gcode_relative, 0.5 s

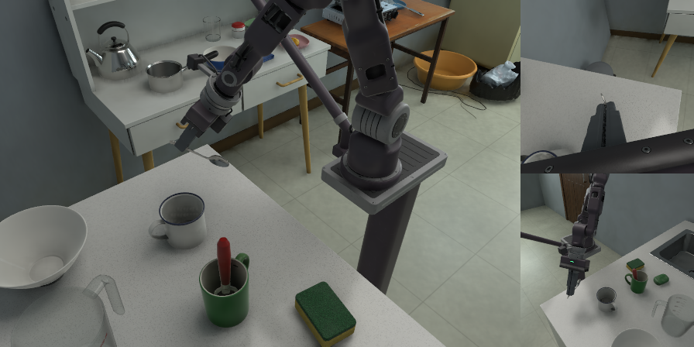R 399 -278 124, 32 -49 -81, -88 -48 -5, 2. Camera 722 407 669, -46 -60 -65, -78 62 -1

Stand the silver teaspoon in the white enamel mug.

G91 G1 X53.2 Y10.0 Z56.0 A-17.4 B-9.6 C5.6 S0.0
